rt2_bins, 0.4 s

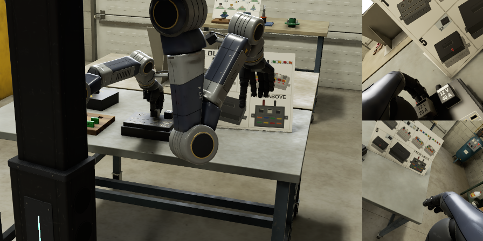R 334 -309 263, 0 0 -100, 100 0 0, 96, tips 15 -12 123, 21 106 124, 4 106 125, -13 107 122, -28 104 102. L 605 128 71, 3 1 -100, -98 -18 -3, 25, tips 14 -25 124, 24 -65 125, 6 -65 125, -10 -43 56, -22 -41 51. Base. Camera -966 -728 680, 85 41 -34, 44 -90 3

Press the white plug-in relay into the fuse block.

0 128 128 128 128 128 128 0 128 128 128 128 128 128 128 128 128 128 128 128 128 128 128 128 128 128 128 128 128 166 128 132 128 128 124 128 128 123 128 128 129 131 128 130 130 128 128 128
